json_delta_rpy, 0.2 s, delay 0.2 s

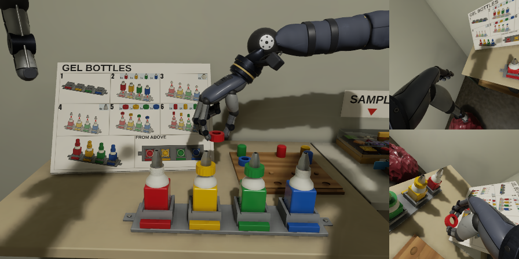R 589 -203 131, 0 0 -100, 61 79 0, 28, tips 15 25 124, 24 69 125, 6 67 125, -10 43 56, -22 42 51. L 523 227 323, 0 0 -100, -100 0 0, 96, tips 15 12 123, 21 -106 124, 4 -106 125, -13 -107 122, -28 -104 102. Base. Camera 201 323 351, 62 -72 -31, -75 -66 2

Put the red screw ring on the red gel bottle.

{"right": {"position": {"x": -0.6, "y": 24.5, "z": 7.9}, "rotation": {"roll": -0.1, "pitch": 0.0, "yaw": 7.9}, "grip": 0.14}}
